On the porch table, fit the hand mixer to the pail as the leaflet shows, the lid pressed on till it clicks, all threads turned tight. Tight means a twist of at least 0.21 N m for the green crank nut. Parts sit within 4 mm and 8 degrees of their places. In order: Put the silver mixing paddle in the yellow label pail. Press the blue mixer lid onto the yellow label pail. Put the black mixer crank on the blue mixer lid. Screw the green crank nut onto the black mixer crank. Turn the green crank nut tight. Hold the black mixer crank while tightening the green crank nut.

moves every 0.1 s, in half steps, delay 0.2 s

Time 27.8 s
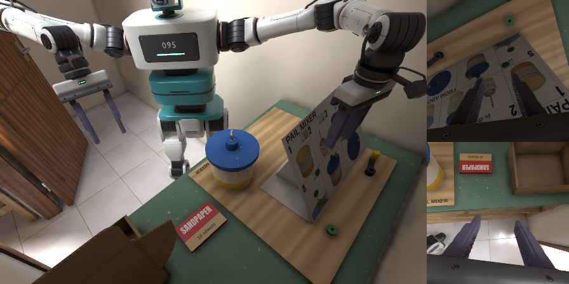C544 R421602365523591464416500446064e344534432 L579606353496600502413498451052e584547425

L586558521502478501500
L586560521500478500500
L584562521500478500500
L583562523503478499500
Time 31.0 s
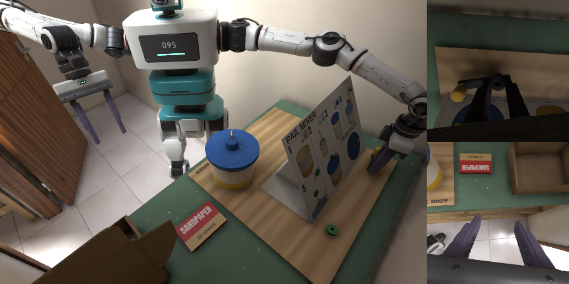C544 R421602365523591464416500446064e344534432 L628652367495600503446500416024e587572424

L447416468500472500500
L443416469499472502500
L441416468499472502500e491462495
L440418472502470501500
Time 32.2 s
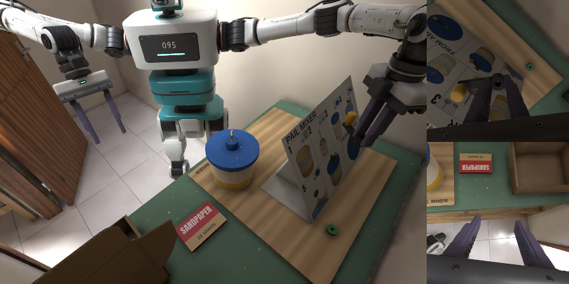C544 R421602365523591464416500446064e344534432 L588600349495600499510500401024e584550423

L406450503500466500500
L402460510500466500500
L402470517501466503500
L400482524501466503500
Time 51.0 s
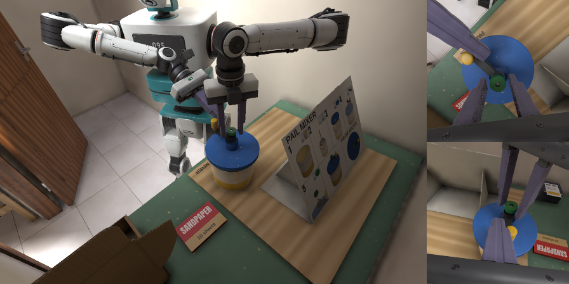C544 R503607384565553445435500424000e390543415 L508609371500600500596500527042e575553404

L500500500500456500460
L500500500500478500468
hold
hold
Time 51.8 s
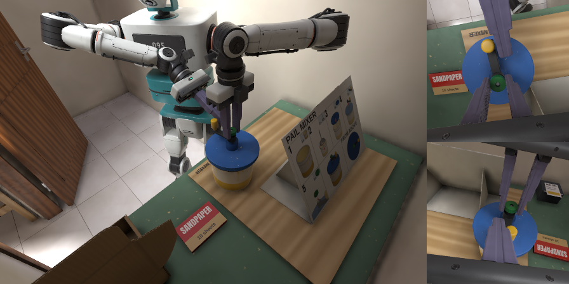C544 R503607384565553445435500424000e390543415 L509609371500600500572500569029e575553404

L500500500500610500500
L500500500500610500500
L500500500500610500500
L500500500500610500500e500500500
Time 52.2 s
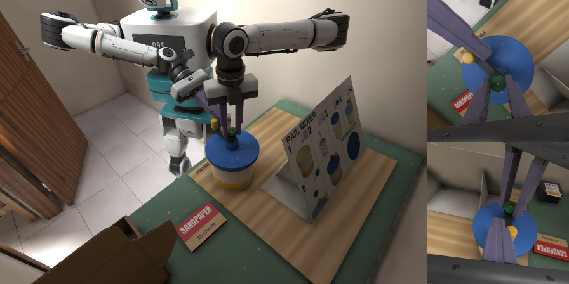C544 R503607384565553445435500424000e390543415 L508609371500600500598500521029e575553403

L500500500500610500500
L500500500500610500500
L500500500500610500500
L500500500500610500500e500500500
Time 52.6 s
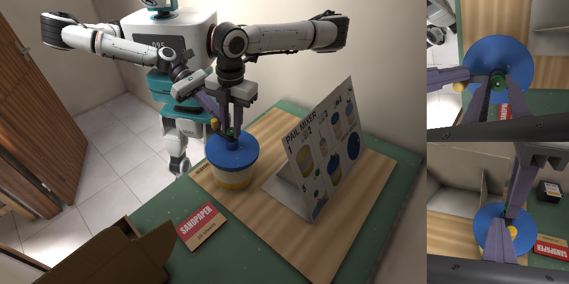C544 R503607384565553445435500424000e390543415 L508609371500600500575500434029e575554403

L500500500500610500500
L500500500500612500500
L501500498500612500500
L501500498500610500500e502502501
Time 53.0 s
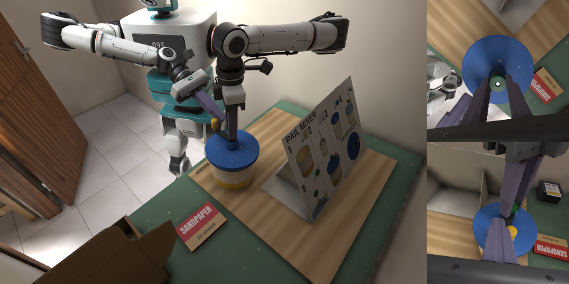C544 R503607384565553445435500424000e390543415 L508609371500600500502500400029e575555403

L500500500500610500500
L500500500500610500500
L500500500500610500500
L500500500500610500500e500500500
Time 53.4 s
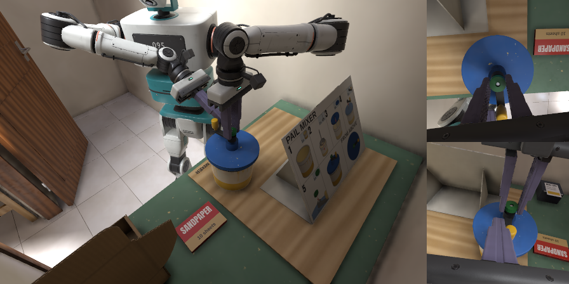C544 R503607384565553445435500424000e390543415 L509610371500600500427500432029e575556403

L500500500500610500500
L500500500500610500500
L500500500500610500500
L498500499500606500513e502498501
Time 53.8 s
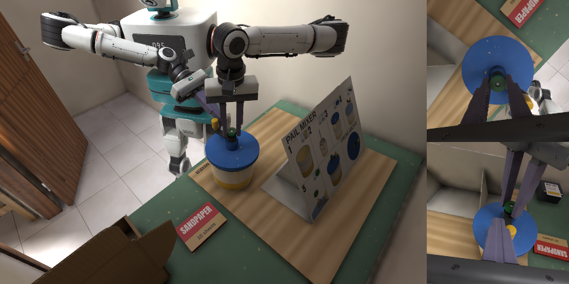C544 R503607384565553445435500424000e390543415 L509610371500600500400500507029e575557402

L498500499500578500500
L498500499500538500500
L500500500500476500500
L502500501500420500500
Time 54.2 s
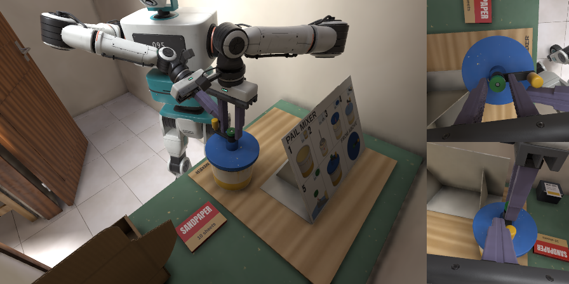C544 R503607384565553445435500424000e390543415 L508610370500600500426500567042e575557402

L501500503500394500500
L500500500500390500500
L500500500500390500500e501490504
L500500500500390500500
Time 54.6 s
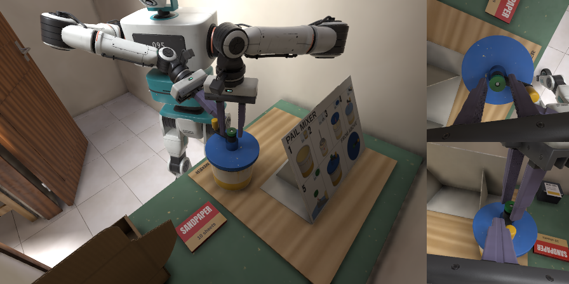C544 R503607384565553445435500424000e390543415 L509610371500600500401500515042e575557402

L500500500500390500500
L500500500500390500500
L500500500500390500500
L498500499500390500500e501494503
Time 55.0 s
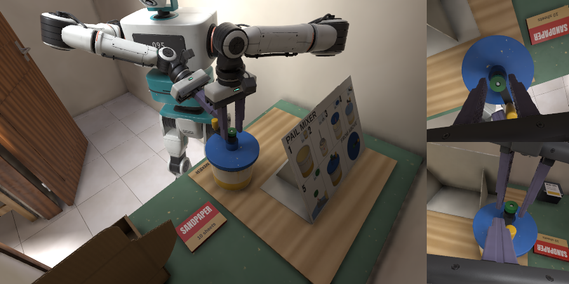C544 R503607384565553445435500424000e390543415 L509610371500600500422500437042e575556402

L498500499500390500500
L500500500500390500500
L502500501500390500500e503494505
L502500501500390500500
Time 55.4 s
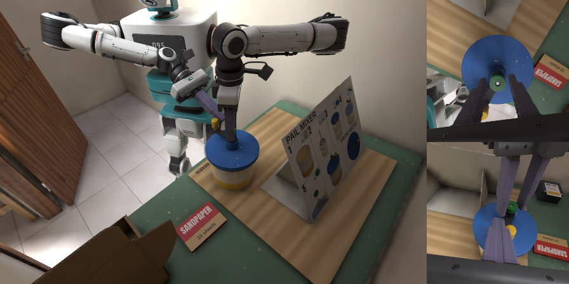C544 R503607384565553445435500424000e390543415 L508610370500600500494500400042e575555402

L500500500498390499500
L500500500498390499500
L500500500500392500500e501494503
L500500500500390500500
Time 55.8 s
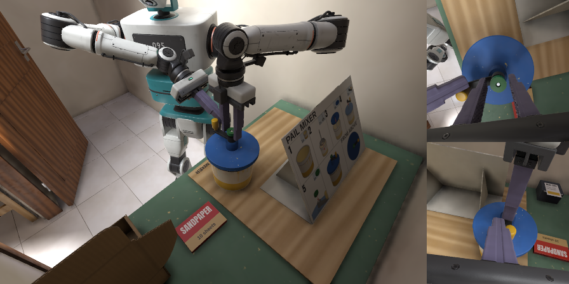C544 R503607384565553445435500424000e390543415 L509610371500600500570500428042e575554403

L498500499500390500500
L500500500500390500500
L500500500500390500500e501492504
L500500500500396500460
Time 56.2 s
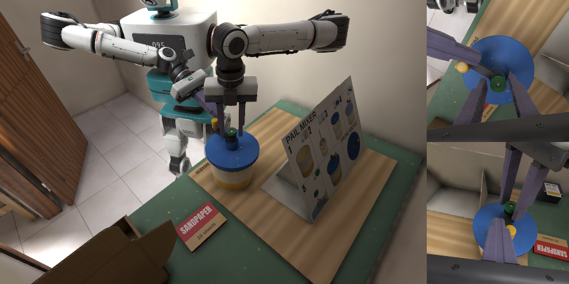C544 R503607384565553445435500424000e390543415 L508610371500600500600500503042e575554403

L500500500500424500460
L500500500500454500460
L500500500500478500461
hold
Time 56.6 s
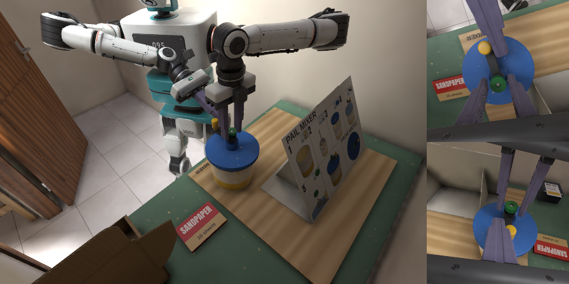C544 R503607384565553445435500424000e390543415 L509610371500600500577500564030e575553404

hold
hold
hold
L500500500500546500500
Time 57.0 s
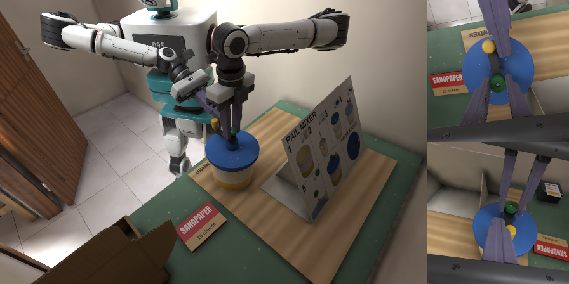C544 R503607384565553445435500424000e390543415 L509610371500600500573500568029e575553404

L500500500500594500500e500500500
L500500500500610500500
L500500500500610500500
L500500500500610500500
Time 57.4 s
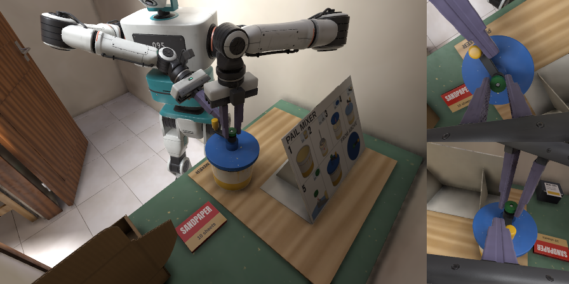C544 R503607384565553445435500424000e390543415 L509610371500600500596500530029e575553404

L500500500500610500500e500500500
L498500499500610500500
L498500499500610500500
L498500499500610500500
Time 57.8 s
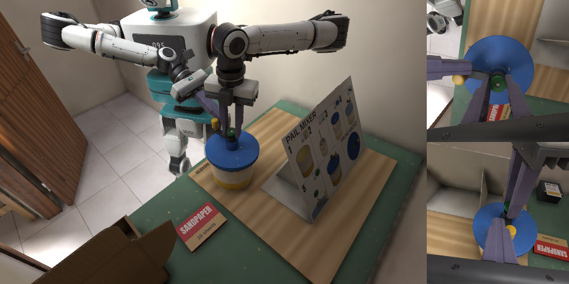C544 R503607384565553445435500424000e390543415 L509610371500600500586500450029e575554403

L498500499499610502500e500502500
L498500499499610502500
L498500499500610500500
L498500499500610500500
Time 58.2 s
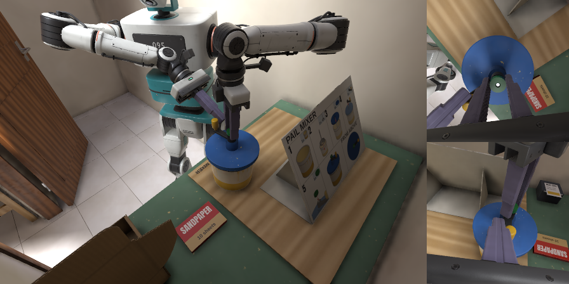C544 R503607384565553445435500424000e390543415 L509610370500600500521500402029e575555403

L498500499500610500500e502502501
L497500501500610500500
L499500502500612500500
L500500500502612501500
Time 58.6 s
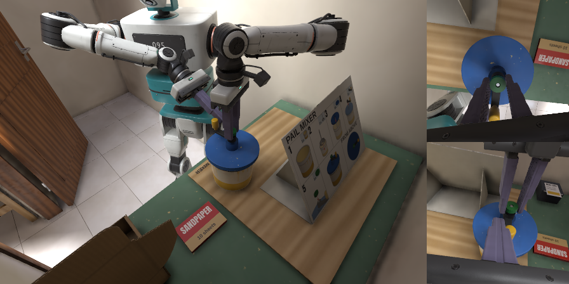C544 R503607384565553445435500424000e390543415 L509610370500600500442500418029e575556402

L500502500502610501500e500500500
L500500500500610500500
L500500500500610500500
L500500500500610500500
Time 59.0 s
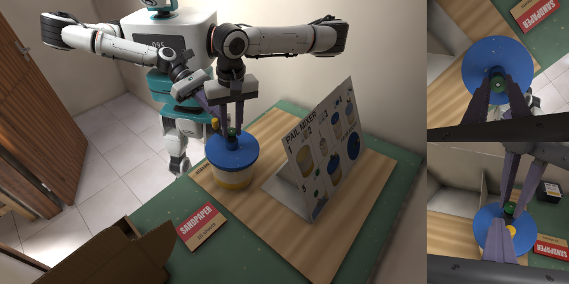C544 R503607384565553445435500424000e390543415 L509610370500600500402500478029e575557402

L500500500500604500513
L500500500500578500500e503498503
L500500500500540500500
L500500500500476500500
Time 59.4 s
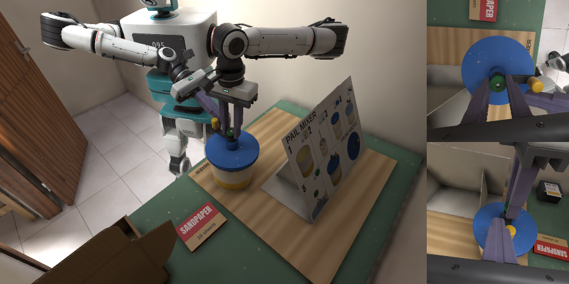C544 R503607384565553445435500424000e390543415 L508610371500600500421500562029e575558402

L500500500500418500500
L500500500500394500500
L500500500500390500500
L500500500500388500500e503490505
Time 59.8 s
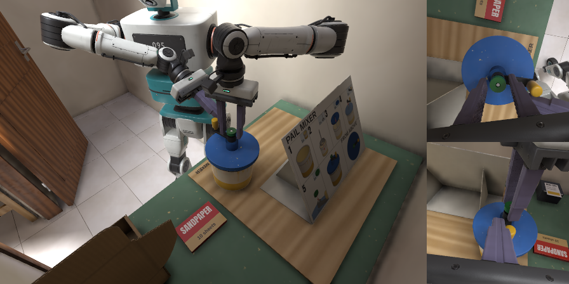C544 R503607384565553445435500424000e390543415 L508610371500600500407500536042e575557402

L500500500500388500500
L500500500500390500500
L500502500500390500500
L500500500500390500500
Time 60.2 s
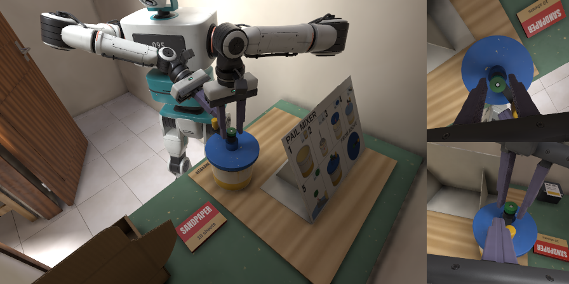C544 R503607384565553445435500424000e390543415 L508610371500600500407500464042e575556402

L500500500500390500500e501494503
L500500500499390502500
L500500500499390502500
L500500500500390500500
